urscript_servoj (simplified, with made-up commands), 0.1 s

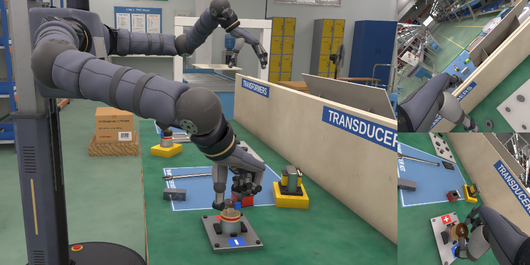R joints 66 71 -74 48 126 -68 -85, 526 -595 60, 6 -5 -100, 66 75 0, 19, tips 17 23 107, 17 69 108, 6 45 63, -10 43 57, -22 42 51. L joints 86 25 -62 92 53 -97 55, 617 89 283, 0 0 -100, -100 0 0, 96, tips 15 12 123, 21 -106 124, 4 -106 125, -13 -107 122, -28 -104 102. Torso joints 657. Base. Camera 464 -1218 358, -1 97 -24, 100 2 2
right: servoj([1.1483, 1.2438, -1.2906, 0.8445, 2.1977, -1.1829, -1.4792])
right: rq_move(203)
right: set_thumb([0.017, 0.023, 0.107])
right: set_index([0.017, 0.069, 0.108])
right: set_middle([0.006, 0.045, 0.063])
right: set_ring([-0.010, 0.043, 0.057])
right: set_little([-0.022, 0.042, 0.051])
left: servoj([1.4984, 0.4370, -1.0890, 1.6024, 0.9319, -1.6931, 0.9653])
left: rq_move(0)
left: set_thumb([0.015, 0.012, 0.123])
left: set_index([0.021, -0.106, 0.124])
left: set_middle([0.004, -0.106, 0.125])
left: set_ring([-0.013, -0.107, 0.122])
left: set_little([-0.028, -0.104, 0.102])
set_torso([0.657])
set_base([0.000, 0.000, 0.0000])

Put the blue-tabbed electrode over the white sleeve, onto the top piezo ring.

right: servoj([1.1376, 1.2412, -1.2888, 0.8423, 2.2031, -1.1759, -1.4856])
right: rq_move(243)
right: set_thumb([0.017, 0.028, 0.105])
right: set_index([0.018, 0.063, 0.105])
right: set_ring([-0.010, 0.042, 0.058])
set_base([0.000, 0.000, 0.0001])
